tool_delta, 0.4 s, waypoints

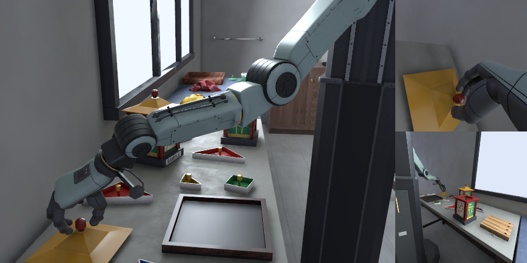R -264 443 708, -13 92 38, -95 0 -31, 36, tips 19 28 149, 31 83 150, 8 84 150, -13 48 80. Base. Camera 515, 0 30 95, 100 0 0

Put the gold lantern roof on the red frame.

R502500502501499501491t500505500i500494500m500494500r499500500 B500500500
